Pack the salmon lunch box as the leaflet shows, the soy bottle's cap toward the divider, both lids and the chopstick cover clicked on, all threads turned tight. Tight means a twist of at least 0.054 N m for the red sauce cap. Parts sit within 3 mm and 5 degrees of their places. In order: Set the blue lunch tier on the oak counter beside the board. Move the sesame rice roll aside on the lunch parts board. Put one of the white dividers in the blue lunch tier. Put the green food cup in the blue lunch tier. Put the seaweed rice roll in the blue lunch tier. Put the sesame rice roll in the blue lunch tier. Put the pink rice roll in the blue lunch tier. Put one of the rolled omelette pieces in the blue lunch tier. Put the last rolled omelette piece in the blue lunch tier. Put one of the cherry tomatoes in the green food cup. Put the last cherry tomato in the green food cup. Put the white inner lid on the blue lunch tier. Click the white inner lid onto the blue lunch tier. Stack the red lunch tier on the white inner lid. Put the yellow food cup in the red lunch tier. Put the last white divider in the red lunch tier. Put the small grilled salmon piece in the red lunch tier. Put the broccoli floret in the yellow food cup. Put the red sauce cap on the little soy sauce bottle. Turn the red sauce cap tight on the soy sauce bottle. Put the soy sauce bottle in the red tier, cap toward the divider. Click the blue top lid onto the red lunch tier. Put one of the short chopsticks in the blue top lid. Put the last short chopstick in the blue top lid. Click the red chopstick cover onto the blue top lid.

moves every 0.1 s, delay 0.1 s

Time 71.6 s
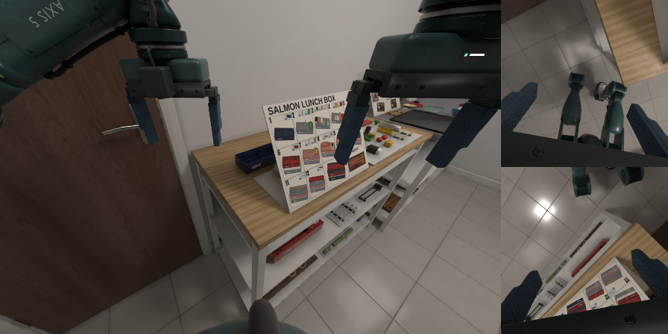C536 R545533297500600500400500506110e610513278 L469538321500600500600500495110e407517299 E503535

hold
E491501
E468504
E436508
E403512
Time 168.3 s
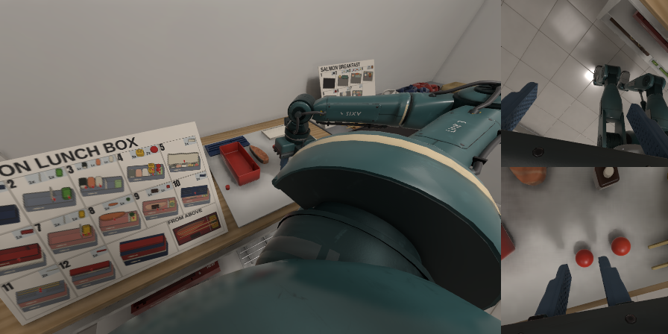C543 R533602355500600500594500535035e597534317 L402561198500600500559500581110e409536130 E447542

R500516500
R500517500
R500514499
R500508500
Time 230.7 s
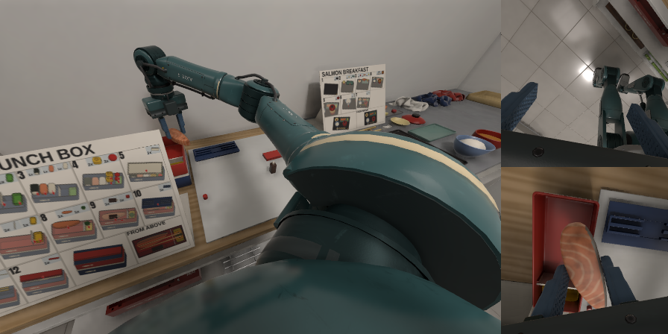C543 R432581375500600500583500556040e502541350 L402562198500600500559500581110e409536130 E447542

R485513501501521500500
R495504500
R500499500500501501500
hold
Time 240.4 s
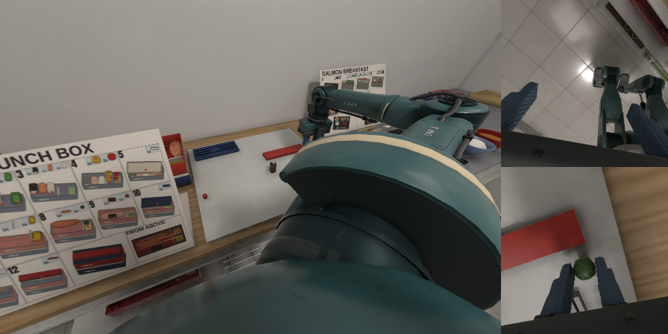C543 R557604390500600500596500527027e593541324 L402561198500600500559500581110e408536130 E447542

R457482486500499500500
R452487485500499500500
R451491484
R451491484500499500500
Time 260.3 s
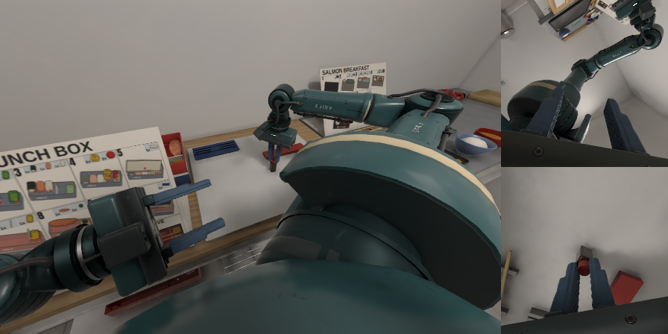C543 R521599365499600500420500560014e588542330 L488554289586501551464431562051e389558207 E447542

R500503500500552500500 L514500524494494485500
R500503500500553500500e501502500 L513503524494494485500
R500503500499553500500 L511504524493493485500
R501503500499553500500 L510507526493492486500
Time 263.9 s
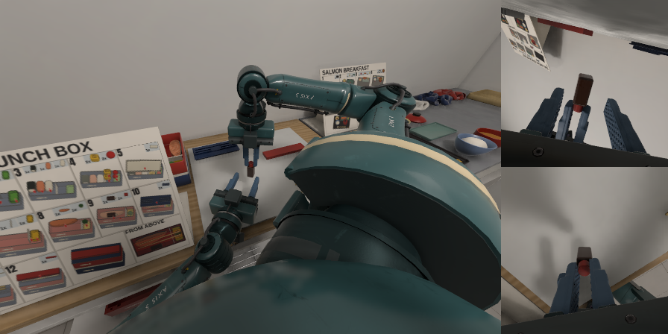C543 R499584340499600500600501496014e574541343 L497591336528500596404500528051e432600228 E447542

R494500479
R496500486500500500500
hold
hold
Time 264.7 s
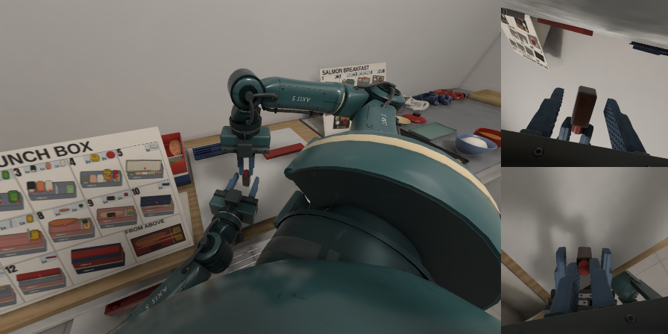C543 R497584333499600499600501497014e571541344 L497591336528500596404500528048e432600228 E447542

hold
L501500500
L501500500500500500470
hold
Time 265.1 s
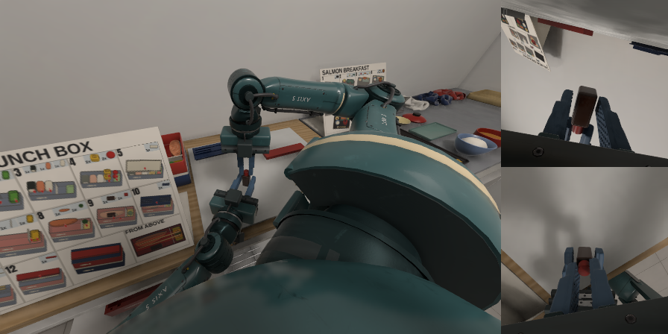C543 R497584333499600499600501497014e571541344 L497591336528500596404500528021e433600228 E447542

hold
hold
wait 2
R500500500500511500500
R500500500500523500500
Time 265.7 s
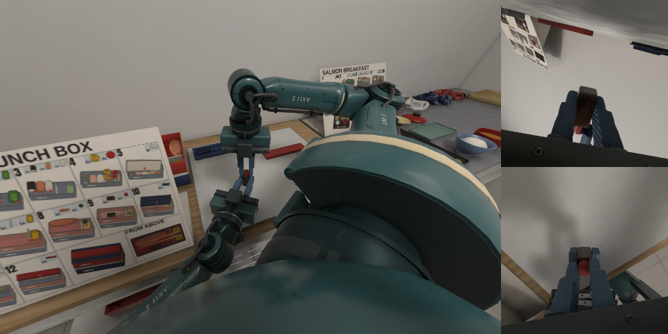C543 R497584333499600499600500495014e571541344 L497591336528500596404500528019e433600228 E447542

R500500500500528500500
R500500500500528500500
R500500500500528500500
R500500500500528500500
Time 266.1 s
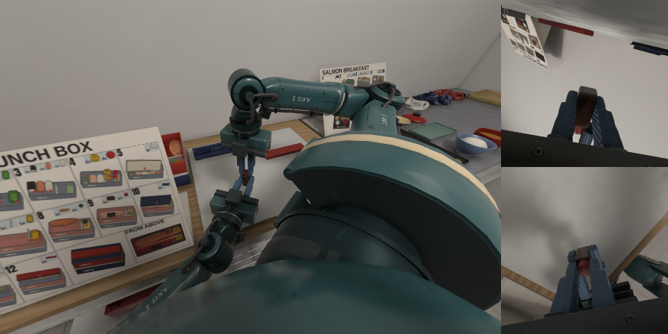C543 R497584333499600500590500456014e571541344 L497591336528500596404500528019e432600228 E447542

R500500500499528500500
R500500500499526500500
R500500500500517500500
hold
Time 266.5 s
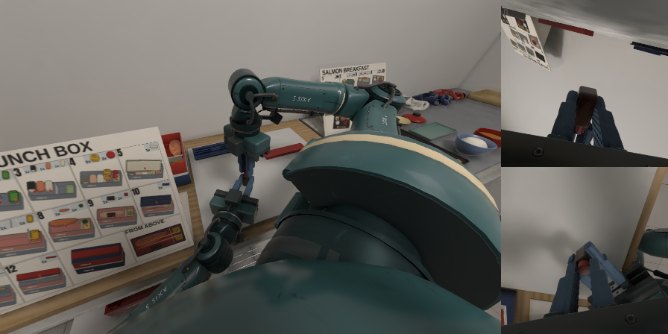C543 R497584333499600499566500425014e571541344 L497591336528500596404500528019e432600228 E447542

hold
hold
L499500500500500500531
hold
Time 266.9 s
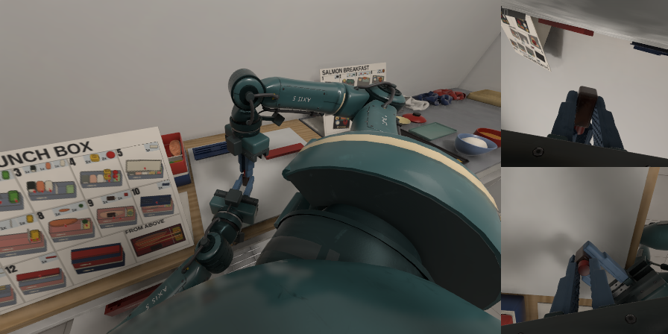C543 R497584333499600499565500424014e571541344 L497591336528500596404500528021e432600228 E447542

hold
hold
hold
hold
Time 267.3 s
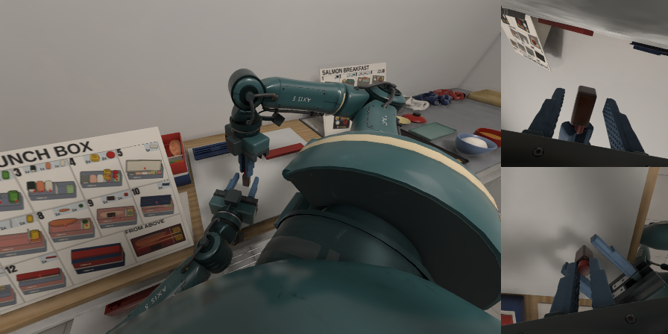C543 R497584333499600500565500424014e571541344 L497591336528500596404500528050e432600228 E447542

R501502508 L497499488
R504504522 L491497467
R506510528500500499500 L490490460503503501500
R506518526 L497477470507508503500
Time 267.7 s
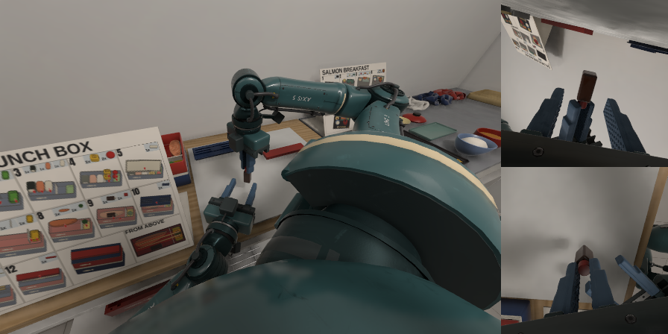C543 R499586341500600499565500424014e573542343 L494589325530499596404499530050e426601221 E447542

R504525521 L504467480510512504500
R503530514 L506463483511514504500
R502526507 L506463483512515504500
R501517503 L505463484512515505500
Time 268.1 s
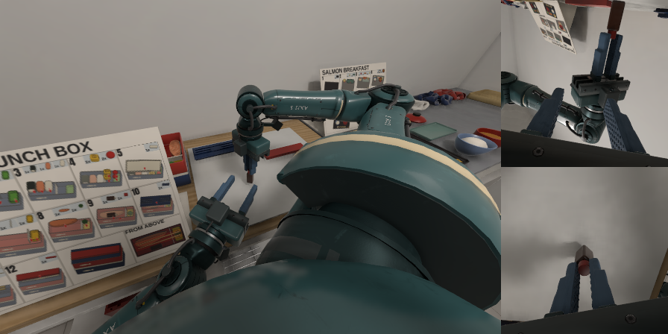C543 R500597347500600499565499424014e575542342 L496574317548487587412487547050e415594220 E447542

R500508501 L505465483512514505500
L504467482512514506500
R500501500500500500515 L501472481511513508500
R500501500500500500509 L496478479510511511500
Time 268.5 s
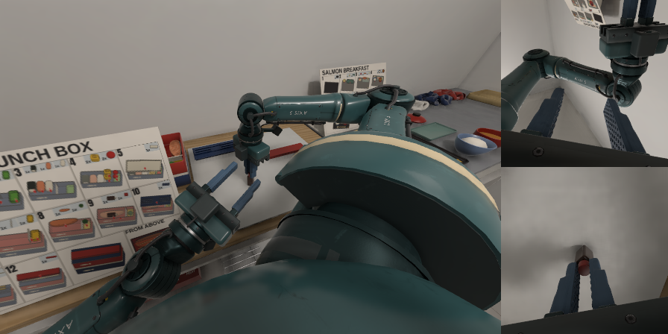C543 R500599347500600500565500424014e575542342 L497560310566479572426470560050e407585221 E447542

L493485477509509513500
L492489476509509514500
R500499499500491500500 L490493476508508515500
R500498499500476500500 L488496476507507515500
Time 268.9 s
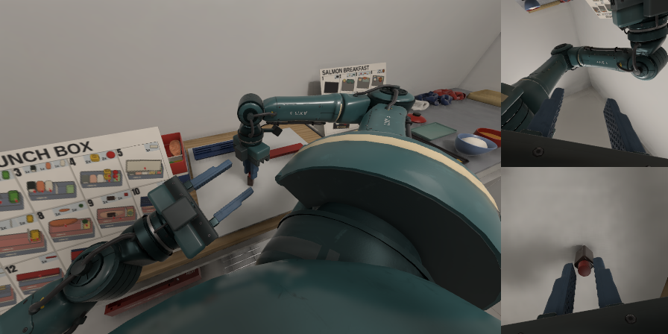C543 R500600347500600500569500427023e575542341 L494554299579486560442448563050e397571216 E447542

R500497498500465500500 L487498475507507516500
R500498498500461500500 L485500476506507517500
R500499499500470500500 L483502477506506517500
R499499500500486500500 L482504477505505517500
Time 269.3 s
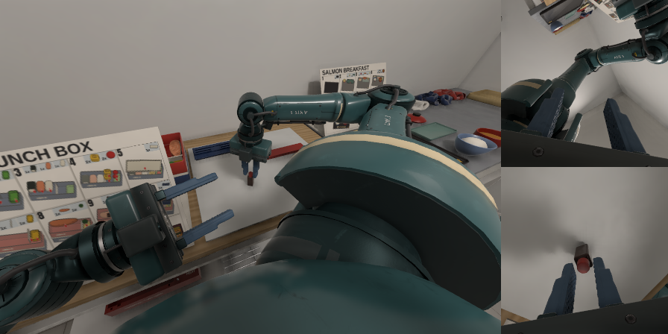C543 R500599347500600500595500469023e575542341 L487554289586501551464430562050e389558206 E447542

R499499500500496500500 L480505478504505517500e489468474
R500500500 L479505479504505517500e491468473
L478505480504504517500e494473473
L477506480503504517500e497475473
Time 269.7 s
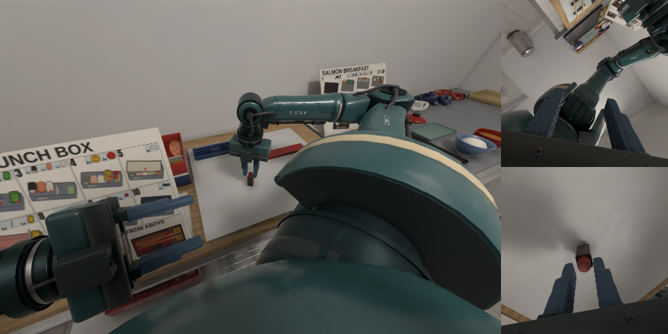C543 R500599347500600500596500473023e575542342 L478557279586521547487420559050e385545195 E447542

L476506480502504517500
L474505480502503518500
L473505479501503518500
L471505478501503517500
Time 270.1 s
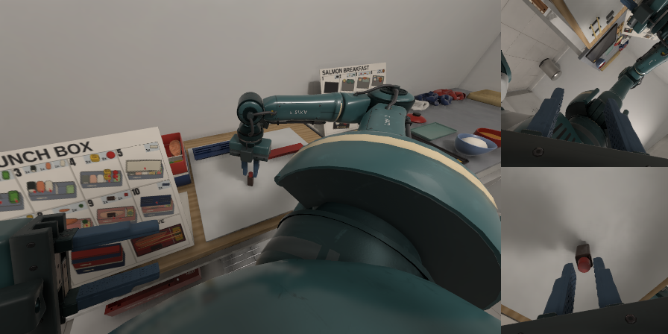C543 R500599347500600500596500472023e575542342 L469558271581539544508418557050e385537185 E447542

L469504477500503517500
L468503476500503518500
L467502475499503518500e508486469
L466502473498502518500e510488469
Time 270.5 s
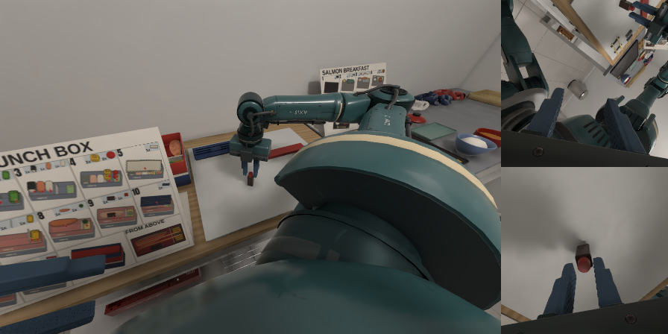C543 R500599347500600500596500472023e575542342 L453560259568561540534425556050e388530168 E447542

L465502472497502517500e510492468
L464501470496501517500
L463501468495501517500
L463500465494500517500
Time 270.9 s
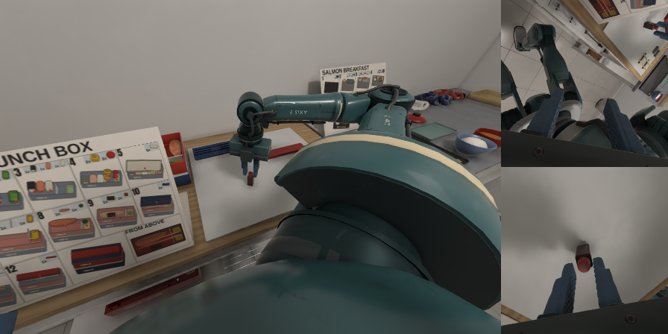C543 R500599347500600500596500472023e575542342 L438560246551578535553439559050e393528154 E447542

L462500463493500517500
L463500461492499516500
L464500460491498516500e515503475
L465499458490497515500e515504477
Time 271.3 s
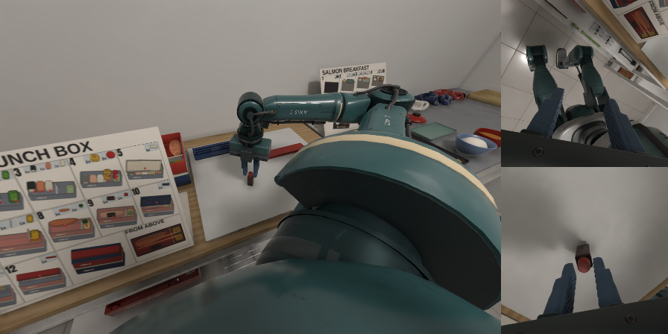C543 R500599347500600500596500472023e575542342 L422560229530592527564460566050e399530142 E447542

L473499467491497511500e510505484
L487500484e504502495
Le501498500
hold
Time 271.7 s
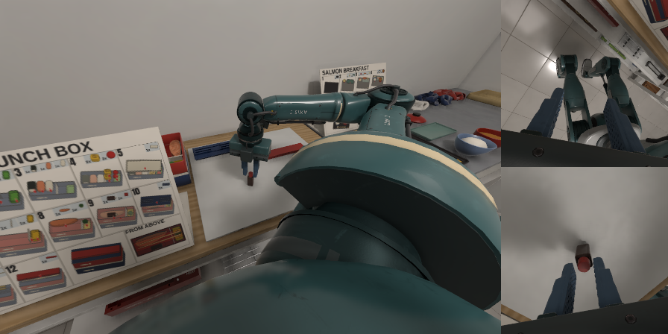C543 R500599347500600500596500472023e575542342 L415560220520596520565472570050e403531138 E447542

hold
hold
R500500500500501500500
R500500500500502500500
hold
